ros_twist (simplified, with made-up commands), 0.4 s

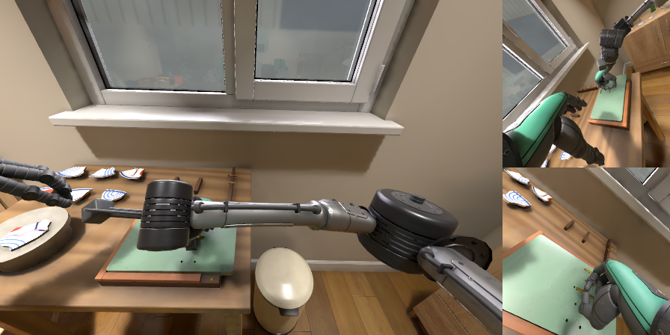R 476 80 38, 0 5 -100, 99 -12 0, 0, tips 17 36 106, 19 53 108, 7 45 62, -10 43 56, -22 42 51. L 433 310 167, 13 -22 -97, -52 82 -26, 93, tips 15 8 124, 21 -101 126, 4 -101 126, -13 -102 122, -28 -102 104. Base. Camera 228 -9 388, 83 -9 -56, -9 -100 3

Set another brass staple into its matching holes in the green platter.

right_twist: {linear: {x: 0.006, y: 0.003, z: 0.002}, angular: {x: 0.00, y: 0.00, z: 0.00}}
right_gripper: {position: 0.000}
right_thumb: {thumb_x: 0.000, thumb_y: 0.000, thumb_z: 0.000}
right_index: {index_x: 0.000, index_y: 0.000, index_z: 0.000}
right_middle: {middle_x: 0.000, middle_y: 0.000, middle_z: 0.000}
right_ring: {ring_x: 0.000, ring_y: 0.000, ring_z: 0.000}
right_little: {little_x: 0.000, little_y: 0.000, little_z: 0.000}
left_twist: {linear: {x: 0.000, y: 0.000, z: 0.000}, angular: {x: 0.00, y: 0.00, z: 0.00}}
left_gripper: {position: 0.093}
left_thumb: {thumb_x: 0.000, thumb_y: 0.000, thumb_z: 0.000}
left_index: {index_x: 0.000, index_y: 0.000, index_z: 0.000}
left_middle: {middle_x: 0.000, middle_y: 0.000, middle_z: 0.000}
left_ring: {ring_x: 0.000, ring_y: 0.000, ring_z: 0.000}
left_little: {little_x: 0.000, little_y: 0.000, little_z: 0.000}
cmd_vel: {linear: {x: 0.000, y: 0.000}, angular: {z: 0.000}}
